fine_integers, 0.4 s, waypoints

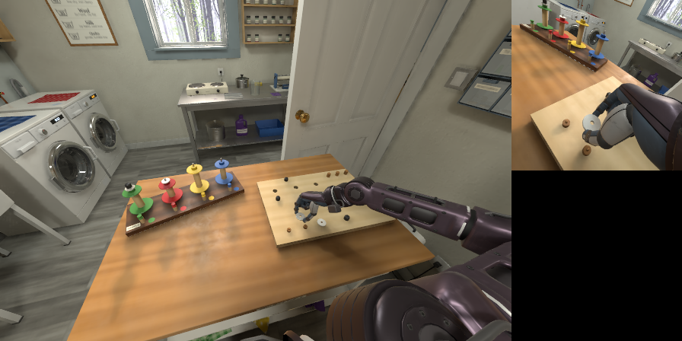R 333 -357 77, 1 34 -94, 100 5 2, 14, tips 13 20 104, 12 55 106, 5 37 53, -8 34 48, -18 34 43. Base. Head -32 39. Camera 121 -49 551, 66 -41 -63, -53 -85 0
33328,-35724,7662,-19799,-20919,-3760,1394,1267,1952,10424,1241,5530,10563,527,3682,5340,-801,3381,4834,-1808,3411,4323,0,0,0,-5619,6867

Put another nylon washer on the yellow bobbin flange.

41421,-30542,10333,-19801,-20926,-3777,17,1350,2842,10252,1399,4657,10327,527,3782,5240,-801,3481,4734,-1808,3511,4223,-16,-16,-1,-5605,6866
